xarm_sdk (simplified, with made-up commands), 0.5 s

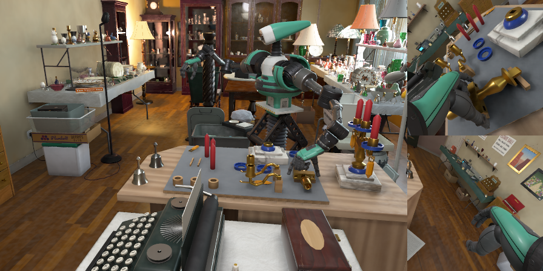R 500 -232 322, 26 5 -96, 95 17 26, 40, tips 15 19 124, 24 74 125, 6 74 126, -10 40 65, -21 39 60. L 252 725 51, 0 0 -100, -91 41 0, 70, tips 15 11 123, 15 -105 124, 6 -43 75, -10 -40 66, -21 -40 59. Base. Camera 976 1735 609, -27 -91 -32, -96 28 0
right.set_servo_cartesian([500.3, -232.3, 321.7, 164.8, -0.5, 100.2])
right.set_gripper_position(354)
right.move_thumb(14.8, 19.2, 124.4)
right.move_index(23.7, 74.0, 125.4)
right.move_middle(6.2, 74.2, 125.6)
right.move_ring(-9.6, 40.4, 65.5)
right.move_little(-21.4, 39.1, 59.6)
left.set_servo_cartesian([251.9, 725.0, 51.4, -179.9, 0.2, -114.3])
left.set_gripper_position(622)
left.move_thumb(15.2, 11.2, 123.3)
left.move_index(15.2, -104.8, 123.7)
left.move_middle(5.8, -43.3, 74.8)
left.move_ring(-9.9, -40.0, 66.1)
left.move_little(-21.1, -39.5, 59.0)
base.move(0.0, 0.0, 0.0)

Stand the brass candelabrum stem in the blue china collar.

right.set_servo_cartesian([500.6, -232.3, 321.6, 164.8, -0.5, 100.2])
right.set_gripper_position(357)
right.move_thumb(14.9, 18.6, 124.4)
right.move_index(23.7, 74.7, 125.3)
right.move_middle(6.1, 74.9, 125.6)
right.move_ring(-9.6, 40.4, 65.6)
right.move_little(-21.2, 39.2, 59.6)
left.set_servo_cartesian([251.9, 725.0, 51.3, -179.9, 0.1, -114.3])
left.set_gripper_position(486)
left.move_thumb(15.4, 1.6, 124.4)
left.move_index(15.2, -93.8, 125.7)
left.move_middle(5.8, -43.3, 74.6)
left.move_ring(-10.0, -40.0, 65.7)
left.move_little(-20.8, -39.6, 59.1)
base.move(-0.1, 0.1, 0.0)
